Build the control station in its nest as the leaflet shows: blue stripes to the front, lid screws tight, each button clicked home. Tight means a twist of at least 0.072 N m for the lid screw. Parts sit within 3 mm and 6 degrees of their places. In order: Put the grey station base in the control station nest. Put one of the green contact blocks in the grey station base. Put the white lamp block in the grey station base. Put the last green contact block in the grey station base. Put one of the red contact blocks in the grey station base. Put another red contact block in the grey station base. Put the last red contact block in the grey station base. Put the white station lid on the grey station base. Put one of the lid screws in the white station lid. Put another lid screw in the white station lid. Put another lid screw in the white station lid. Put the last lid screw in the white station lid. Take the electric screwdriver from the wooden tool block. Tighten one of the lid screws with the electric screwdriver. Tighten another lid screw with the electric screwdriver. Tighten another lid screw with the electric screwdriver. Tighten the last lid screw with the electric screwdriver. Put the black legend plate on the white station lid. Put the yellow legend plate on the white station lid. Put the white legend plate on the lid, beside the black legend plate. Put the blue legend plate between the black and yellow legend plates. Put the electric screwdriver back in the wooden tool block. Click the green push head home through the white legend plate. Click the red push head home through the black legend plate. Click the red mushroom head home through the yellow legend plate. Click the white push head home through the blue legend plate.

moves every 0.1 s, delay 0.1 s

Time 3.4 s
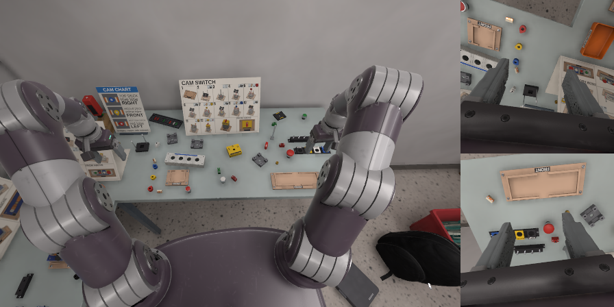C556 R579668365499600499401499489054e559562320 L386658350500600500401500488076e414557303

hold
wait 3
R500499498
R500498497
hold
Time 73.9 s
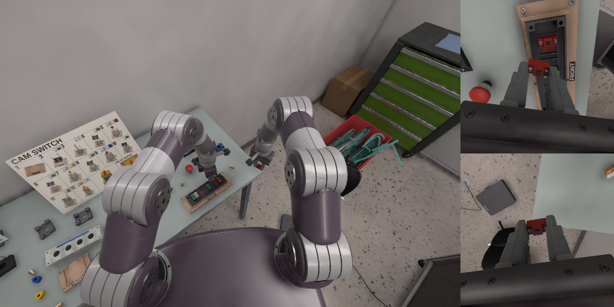C556 R528711371500600500417500555027e530592337 L471711358500600500537500407027e462593325

L508500494500484500500
L503500496500492500500
hold
hold
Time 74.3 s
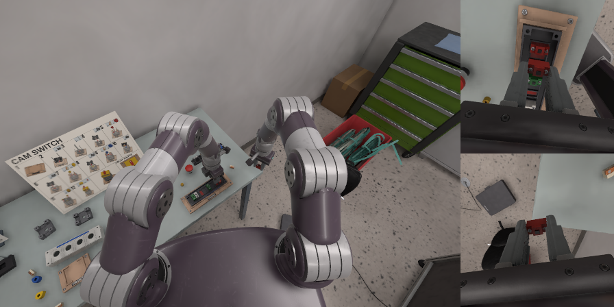C556 R528711371500600500417500555027e530592338 L475712356500600500560500420027e465593324

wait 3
L499499499
hold
hold
L499508499501499499500
L499517498
L499519498
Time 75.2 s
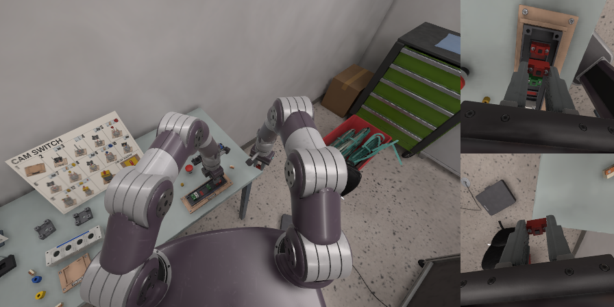C556 R528711371500600500417500555027e530592338 L475713356500600500560500420027e465594325

L499516499
L499511499
L499507499
L500503499
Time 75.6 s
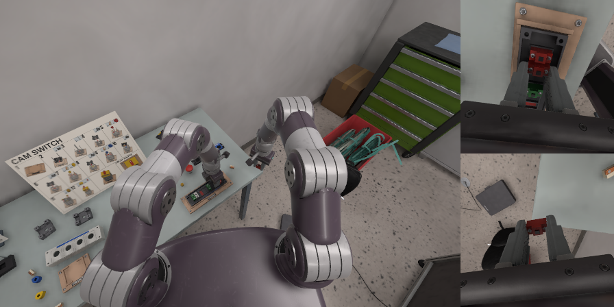C556 R528711371500600500417500555027e530592337 L475720356500600500561500420027e465600326

hold
hold
L499499499
L499499499501500500510
L499499499500500500506
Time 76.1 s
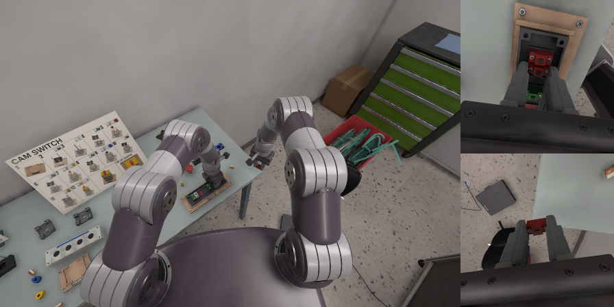C556 R528711371500600500417500555027e530592337 L475721356501600501561500420027e465601326

L500499499
hold
hold
L499494499
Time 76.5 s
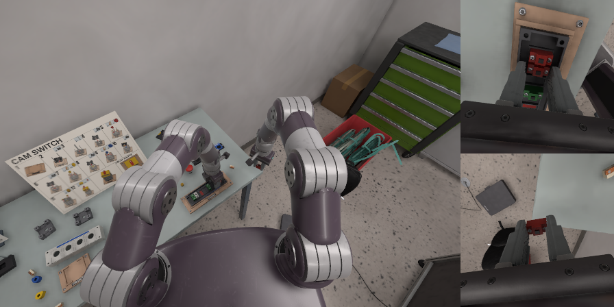C556 R528711371500600500417500555027e530592337 L475721356500600500561500420033e465601326

R498499498 L499489499
R489496495500501500500 L500483499
R478493490500503500500 L497479497
R465491485500505500500 L481482493
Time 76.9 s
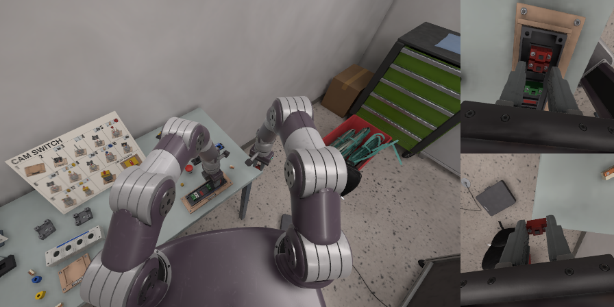C556 R526710371500600500417500556027e529591337 L475717356501600501561500420033e464597325

R456490481500506500500 L464487488
R451490480500507500500 L453490484500500500500
R450492480500507501500 L448490482500501500540
R451495479499507501500 L447490481500501501540
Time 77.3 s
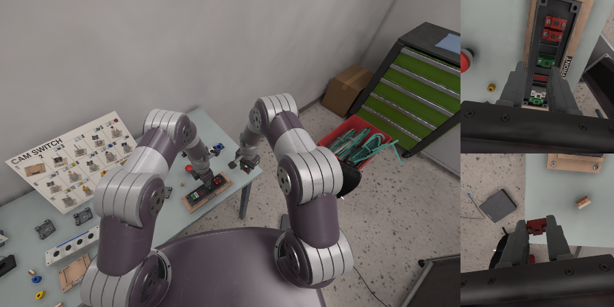C556 R509707364501600501422500563027e517587333 L462711352501600501560500420033e456589324

R452498479499506501500 L448490481500501501540
R452501480500506501500 L448491480499501501513
R452505480500507501500 L448491480499501501500
R452508480500507501500 L448492479500501501500
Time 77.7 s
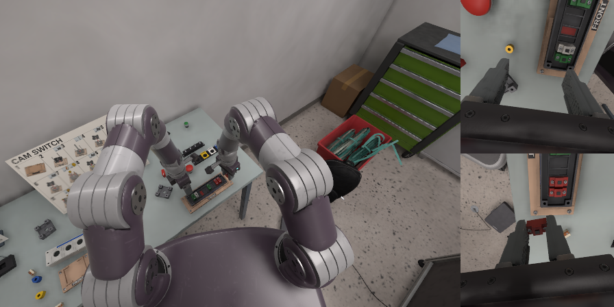C556 R489706356501600500428500570027e504586327 L440707344501600501559500419076e440583322

R452509480500507501500 L448493478500502501500
R456509481500506501500 L449494477499502501500
R461510483500505501500 L450495476499502501500
R471508487500504501500 L450496475499502501500
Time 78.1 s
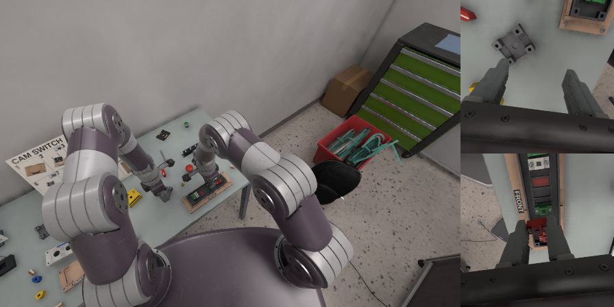C556 R469710348501600500436500577027e491591321 L419704336501600501557500418076e424580317

R481505492500503502500 L451498473499502501500
R491502496 L452500472499503501500
L452501471
R501499499500500500500 L452501470500502501500
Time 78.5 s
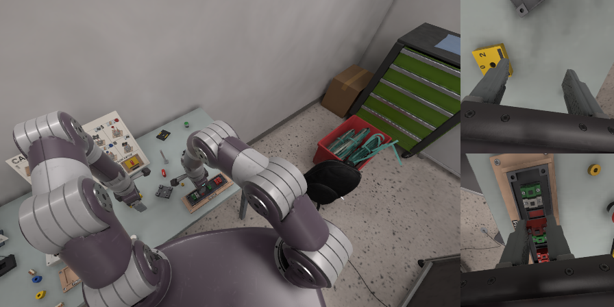C556 R460713345500600500439500579027e486595319 L398704325501600501554500416076e408579309

L452502470500502501500
L452503470
L453504470499501502500
L453504470
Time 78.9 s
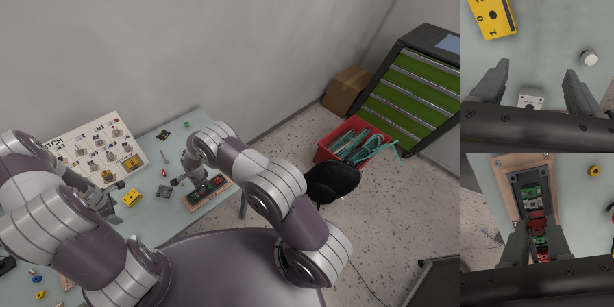C556 R460713345500600500439500580027e486595319 L377705313502600501552500415076e394581298

L453504469499501501500
L453504469
L454504469
L456505470
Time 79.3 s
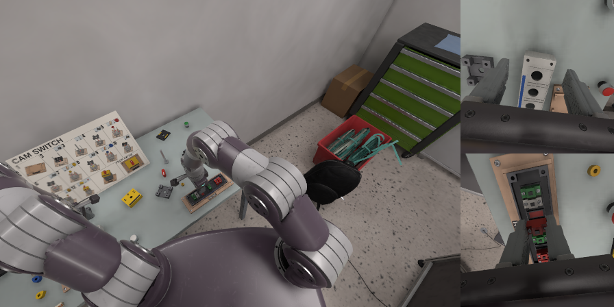C556 R460713345500600500439500579027e486595319 L357707301501600500551500414076e382586287

L460504473500501501500
L470503479
L480501486
L490500493
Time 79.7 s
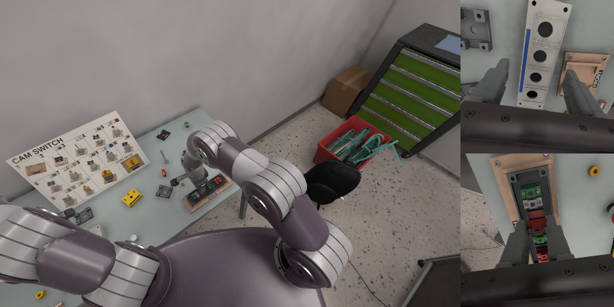C556 R461713345500600500439500579027e487595319 L341709291501600501550500414076e375592279

hold
hold
L501499499
hold
